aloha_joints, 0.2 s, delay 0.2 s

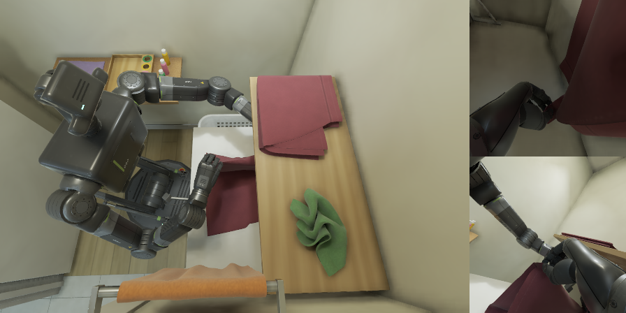R joints 33 13 -21 119 89 -63 -33, 385 54 213, 2 80 -60, 8 60 80, 0, tips 19 50 120, 22 60 126, 4 51 123, -13 51 122, -28 52 109. L joints 81 26 -70 61 47 -43 -28, 767 197 102, 56 40 -73, -59 81 0, 0, tips 17 -47 121, 23 -62 126, 4 -61 125, -12 -55 122, -28 -57 109. Torso joints 208. Base. Camera 529 -230 987, -7 38 -92, 97 23 3
[1.408, 0.462, -1.217, 1.073, 0.818, -0.756, -0.486, 0.00, 0.017, -0.047, 0.121, 0.023, -0.062, 0.126, 0.004, -0.061, 0.125, -0.012, -0.055, 0.122, -0.028, -0.057, 0.109, 0.581, 0.233, -0.371, 2.085, 1.547, -1.102, -0.583, 0.00, 0.019, 0.050, 0.120, 0.022, 0.060, 0.126, 0.004, 0.051, 0.123, -0.013, 0.051, 0.122, -0.028, 0.052, 0.109, 0.208, 0.000, 0.000, 0.000]

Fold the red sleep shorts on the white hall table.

[1.416, 0.406, -1.219, 1.016, 0.810, -0.764, -0.477, 0.00, 0.020, -0.072, 0.106, 0.020, -0.040, 0.116, 0.005, -0.051, 0.121, -0.012, -0.055, 0.122, -0.028, -0.057, 0.109, 0.382, 0.243, -0.230, 2.096, 1.686, -1.032, -0.850, 0.00, 0.020, 0.075, 0.105, 0.020, 0.037, 0.116, 0.005, 0.046, 0.120, -0.013, 0.051, 0.122, -0.028, 0.052, 0.109, 0.208, 0.000, 0.000, 0.000]
